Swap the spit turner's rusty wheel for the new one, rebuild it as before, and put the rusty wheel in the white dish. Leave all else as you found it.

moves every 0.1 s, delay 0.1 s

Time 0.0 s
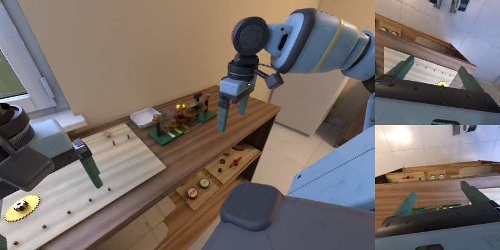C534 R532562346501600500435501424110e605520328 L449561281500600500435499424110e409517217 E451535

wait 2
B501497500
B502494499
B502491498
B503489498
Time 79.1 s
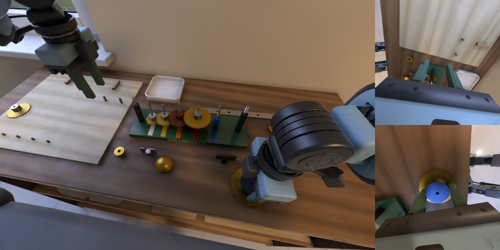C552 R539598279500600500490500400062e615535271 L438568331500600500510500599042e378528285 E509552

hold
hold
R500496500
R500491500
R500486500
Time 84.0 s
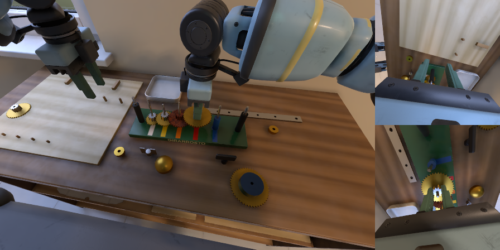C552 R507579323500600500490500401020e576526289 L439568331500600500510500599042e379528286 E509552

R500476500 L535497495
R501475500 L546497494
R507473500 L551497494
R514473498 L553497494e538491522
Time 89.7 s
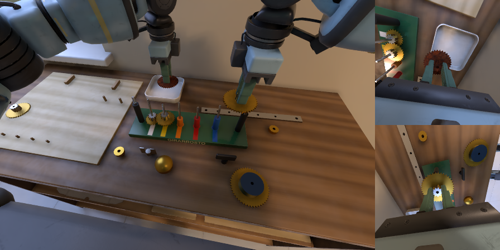C552 R532564320500600500490500400020e596520280 L480582363500600499510501599020e426533309 E509552

L494518518
L498509509
L499503503500500500500
hold
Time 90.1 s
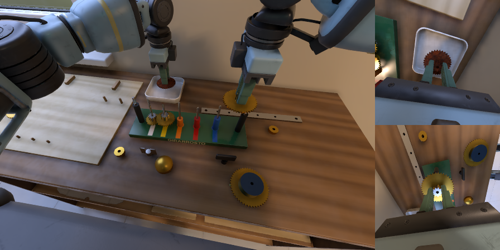C552 R532564320500600500490500400020e596520280 L478589370500600500510500599020e429535309 E509552

hold
hold
L499507499
L498514499
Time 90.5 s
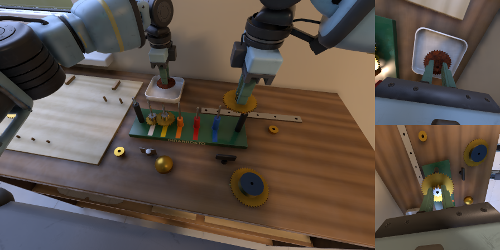C552 R532564320500600500490500400020e596520280 L477590370500600500510500599020e429536309 E509552

L497518499
L497517500
L498513500
L499507500
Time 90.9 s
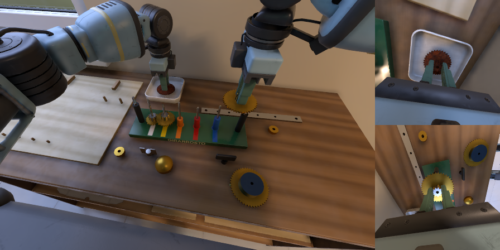C552 R532564320500600500490500401020e596520280 L476597369500600500510500599020e428540309 E509552

L500504500
L500505500
hold
hold
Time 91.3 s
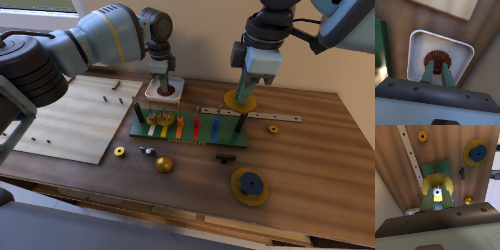C552 R532564320500600500490500401020e596520281 L476598370500600500510500599020e428540310 E509552

L500503500
L500501500499500500513
hold
hold
hold
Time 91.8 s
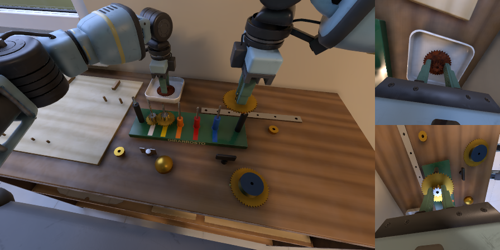C552 R532564320500600500490500400020e596520280 L476598370500600500510500599033e428540309 E509552

L500498499
L500494499
L499489500
L499486500
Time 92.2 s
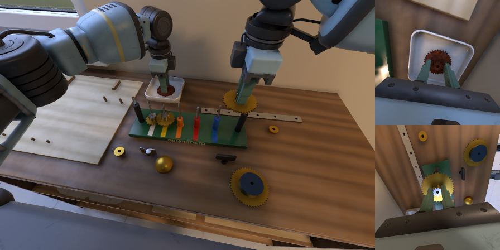C552 R532564320500600500490500400020e596520280 L476596369500600500510500599033e428539309 E509552

L498486500500500500509
L491488498
L481491496e479492497
L467494492e465492494
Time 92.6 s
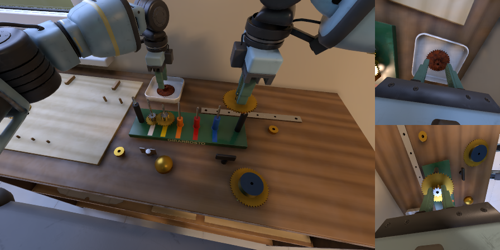C552 R532564320500600500490500400020e596520280 L472590368500600500510500599042e423536309 E509552

R500499500 L456495490
L449495489
L447495488500500500500
L447496487
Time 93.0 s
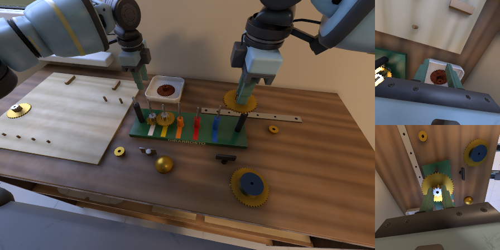C552 R532564320500600500490500400020e596520280 L452588364500600500510500599042e404535303 E509552

L447496487e458499480
L448497488500500500500e462497479
L447497488e464499477
L447496489e467501476
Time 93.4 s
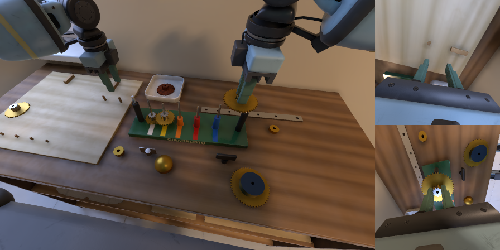C552 R532563320500600500490500401020e596519280 L429586357500600500510500599042e386534293 E509552

L447498488e470500476
L447498488
L448498488
L448498488
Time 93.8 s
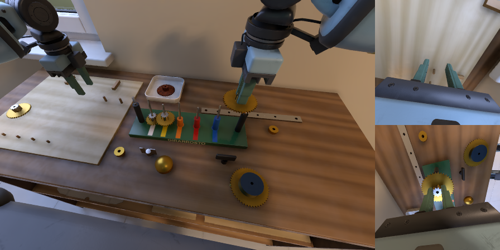C552 R532564320500600500490500400020e596520280 L406586352501600500510500599042e374536282 E509552

L447498488
L447499488
L447499488
L447499488
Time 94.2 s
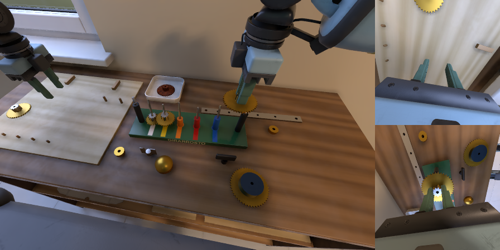C552 R532564320500600500490500400020e596520280 L383585346501600499510500599042e366537272 E509552

L447500489501500501500e487499481
L448501489e489498483
L452501489
L462503491
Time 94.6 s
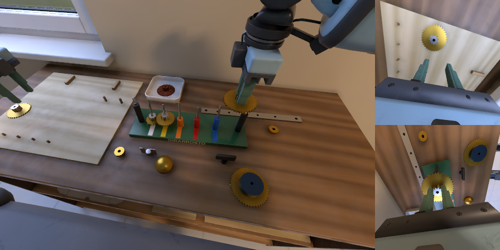C552 R532564320500600500490500400020e596520280 L361585341500600500510500599042e361537264 E509552

L474503495
L487504498
L496504499
hold
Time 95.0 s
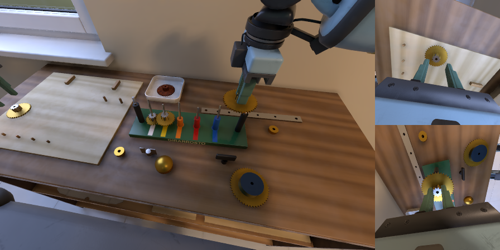C552 R532564320500600500490500401020e596520280 L354587339500600500510500599042e361538262 E509552

hold
hold
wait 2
L499508499
L498516497
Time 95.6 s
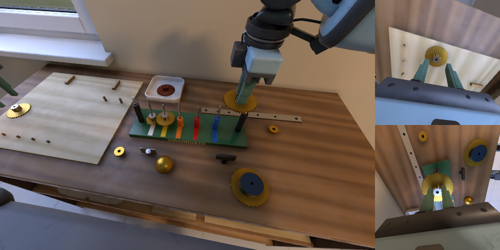C552 R532564320500600500490500400020e596520280 L354588339500600500510500599042e360538262 E509552

L497519497
L498517498
L500511500
L500506500
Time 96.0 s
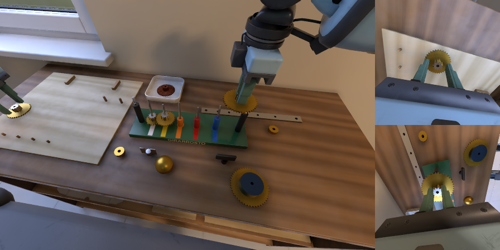C552 R532564320500600500490500400020e596520280 L353595338500600500510500599042e360540261 E509552

hold
hold
L500500500500500500467
hold
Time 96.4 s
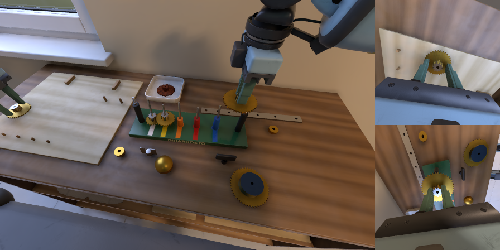C552 R532564320500600500490500400020e596520280 L353596338500600500510500599035e360540261 E509552

hold
hold
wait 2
L500496500
L500491500
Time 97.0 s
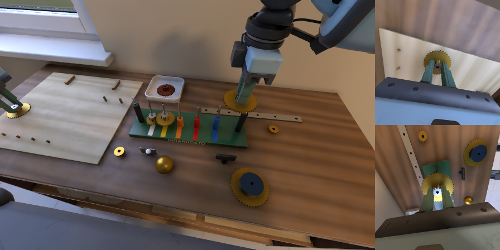C552 R532564320500600500490500400020e596520280 L353596338500600500510500599020e360540261 E509552

L500486500
L501483500
L509478499
L519475497
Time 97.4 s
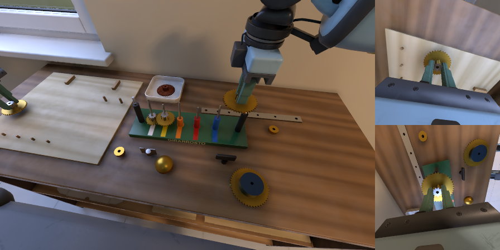C552 R532564320500600500490500400020e596520280 L354590338500600500510500599020e360539261 E509552

L532474496
L541476495
Re500501500 L547479494e502493503
L549483494e503493505
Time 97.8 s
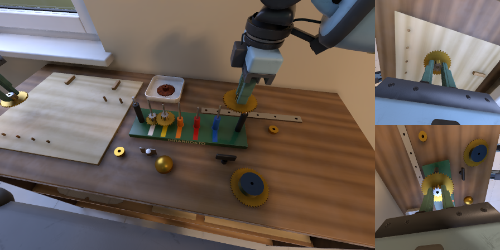C552 R532564320500600500490500400020e596520280 L369579337499600500510500599020e360536261 E509552

L550485494e505494509
L550487494e506495512
L551488494e508495514
L551489493e509494515
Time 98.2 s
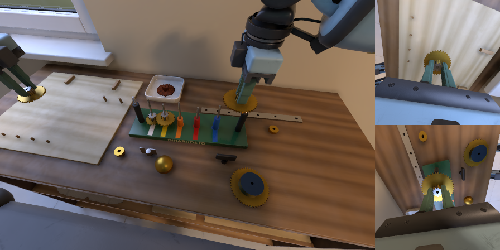C552 R532564320500600500490500401020e596520280 L390573335500600501510499599020e362534265 E509552

L551489494e512494519
L550490494499500499500e514491520
L550492494
L551491494
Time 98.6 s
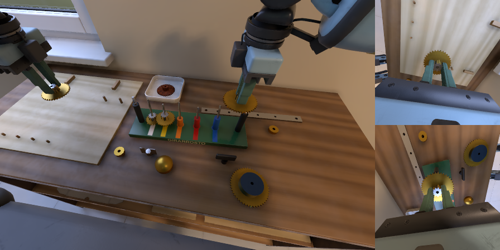C552 R532564320500600500490500400020e596520280 L412569333500600500510500599020e368531274 E509552

L551492494
L551493494
L551493494e525490524
L551494494e528489524
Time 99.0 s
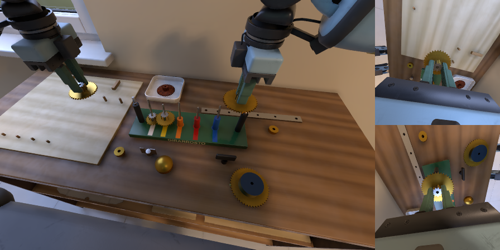C552 R532564320500600500490500400020e596520280 L435566331500600500510500599020e378527285 E509552

L551494494e531489524
L551495494e535489524
L552496495
L551498494
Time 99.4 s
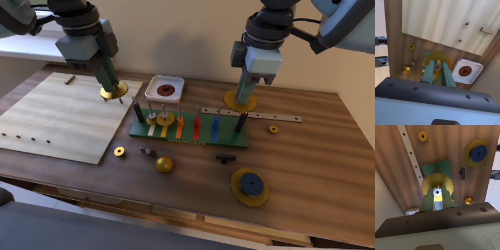C552 R532564320500600500490500400020e596520280 L457563329500600500510500599020e392523295 E509552

L551498494
L551499494e542492517
L550502494e543494515
L547505495500500500500e540497512
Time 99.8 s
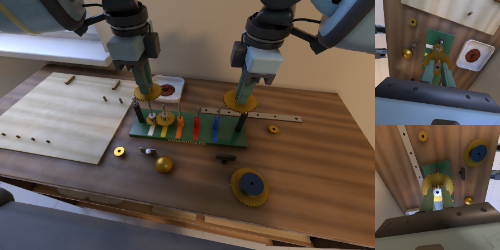C552 R532564320500600500490500400020e596520280 L479563327500600500510500600020e409520303 E509552

L536509496e531501509
L523511497e518503505
L510508499
L502504500
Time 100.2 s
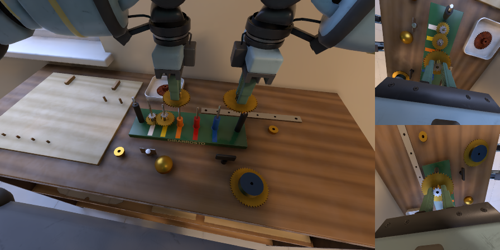C552 R532564320500600500490500400020e596520280 L493567325500600500510500599020e419521306 E509552

hold
L500500500
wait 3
L499501499
L499503499
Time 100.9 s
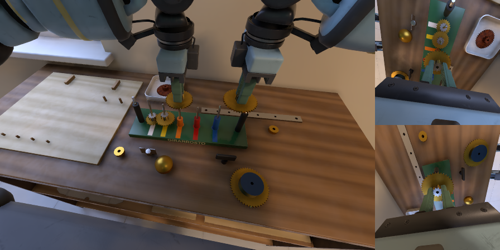C552 R532564320500600500490500400020e596520280 L493568325500600500510500599020e419521306 E509552

L499504500
L499503500
L500504499
L500504499
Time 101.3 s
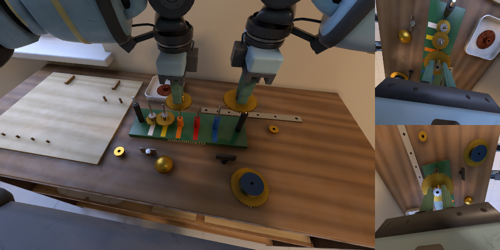C552 R532564320500600500490500400020e596520280 L493569325500600500510500599020e418522306 E509552

L500503500
hold
hold
hold
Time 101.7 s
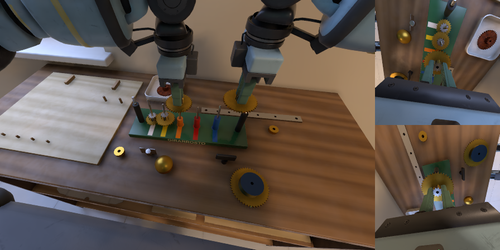C552 R532564320500600500490500400020e596520280 L493571325500600500510500599020e418523306 E509552

L500505500
L500512500
L500517500
L500518500
L500519500
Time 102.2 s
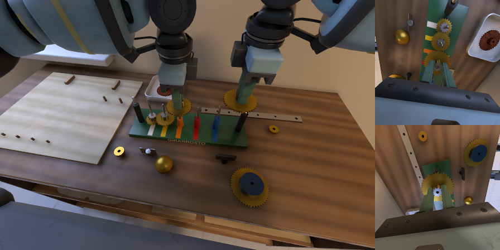C552 R532564320500600500490500400020e596520280 L493576325500600500510500599020e418527307 E509552

L500518500e499508501
L500517500e500506501
L500513500e498505500
L500509500e498503500
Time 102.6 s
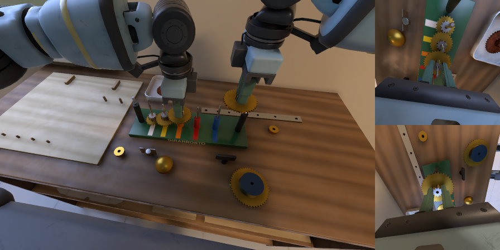C552 R532564320500600500490500401020e596520280 L493584325500600500510500599020e418530307 E509552

L500505500
L500504500
hold
hold
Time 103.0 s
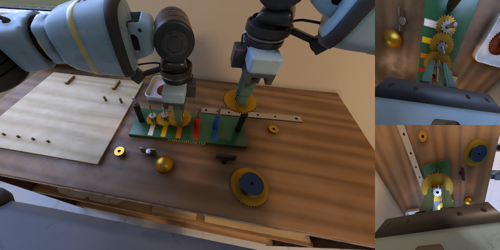C552 R532564320500600500490500401020e596520280 L493586325500600500510500599020e418530307 E509552

L500501500500500500513
hold
hold
hold
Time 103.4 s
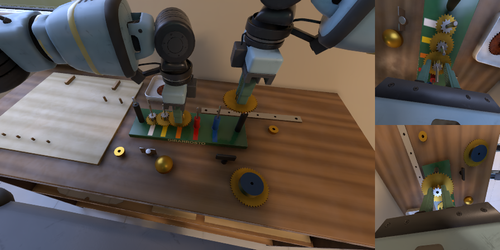C552 R532564320500600500490500400020e596520280 L493587325500600500510500599033e418531307 E509552

L500498499
L500491499
L500483500
L500477500
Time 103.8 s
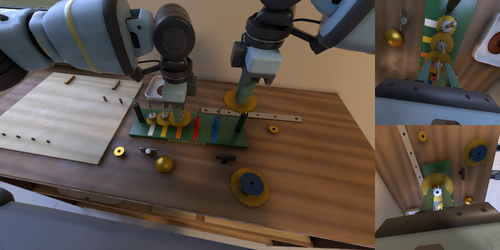C552 R532564320500600500490500400020e596520280 L493583325500600500510500599033e418529307 E509552

L500474500
L500473500
R499499500 L499474499499500500511
R491498501 L494477497500498500500
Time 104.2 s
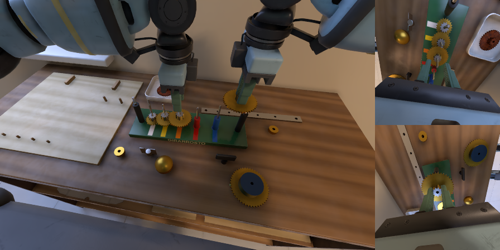C552 R532564320500600500490500400020e596520280 L493572325500600500510500599034e418524306 E509552

R481496502 L486481493500495500500e486488494
R467495503 L474489486500492500500e474491491
R458497504 L465497481500490500500e463496488
R456504505 L460505478500489500500
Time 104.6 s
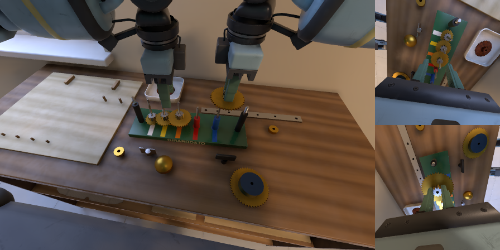C552 R519562322500600500490500400020e585519285 L483566320500600500499500600044e408520302 E509552

R461511505 L458511478500489500500
R474517503 L459517478499489500500
R487518502e489506504 L461520478499489500500
R496513500 L463525479499489501500
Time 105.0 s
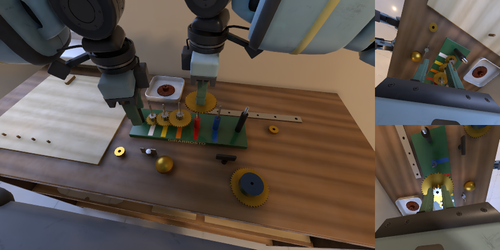C552 R508569323500600500490500401020e575521288 L466573310501600500483500598044e390525294 E509552

R499505499 L466528481500489501500
R500500500 L472531484500490500500e473513480
R500500500 L478532488499491500500
L487527493499493500500
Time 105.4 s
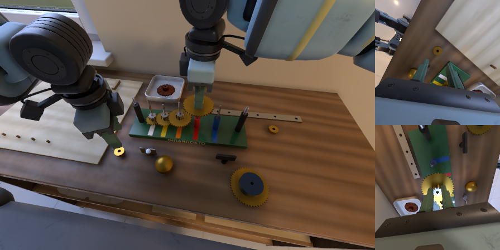C552 R507571323500600500490500401020e575522288 L453586303500600500468500595044e378532286 E509552

L494520497500491500500
L498511499500474500500
L500503500500456500500
L500500500500447500500e500496500
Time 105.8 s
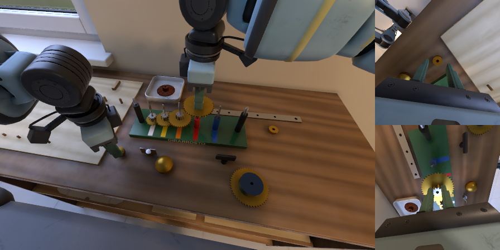C552 R507571323500600500490500401020e575522288 L452592302500600500435500576044e376535284 E509552

L500500500499444500500
L500499500499444500500
L500499500500448500500
L500500500500467500500
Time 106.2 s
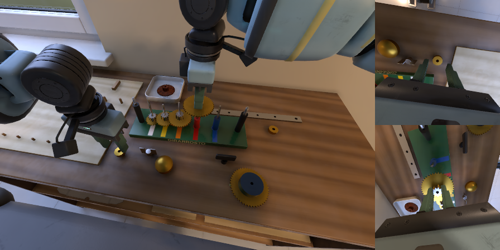C552 R507571323500600500490500401020e575522288 L452591302500600500400500506044e376534284 E509552

hold
hold
L500500500500500500500
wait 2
R500502500
R500505499
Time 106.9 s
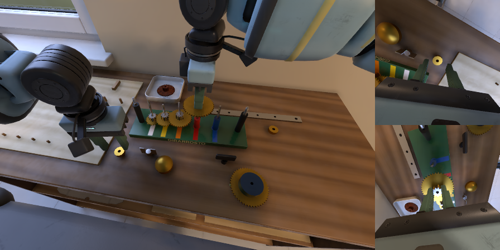C552 R507571323500600500490500401020e575522288 L452592302500600500400500495044e376534284 E509552

R500506499
R500505500
hold
hold
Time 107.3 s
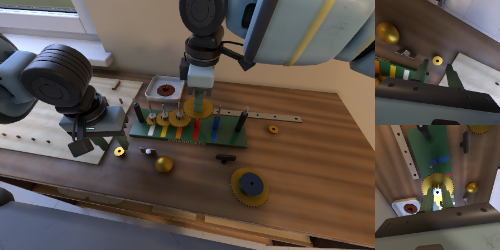C552 R507573323500600500490500401020e575523288 L452592302500600500400500495044e376534284 E509552

hold
R500505500
R500511500
R500515500
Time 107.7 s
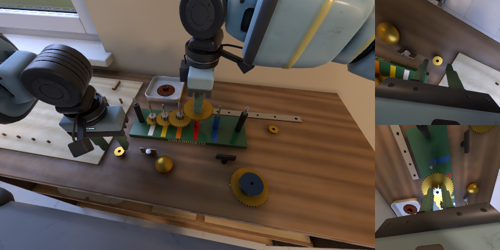C552 R507576323500600500490500401020e576525288 L452592302500600500400500495044e376534284 E509552

R500515500
R500514500
R500512500
R500509500
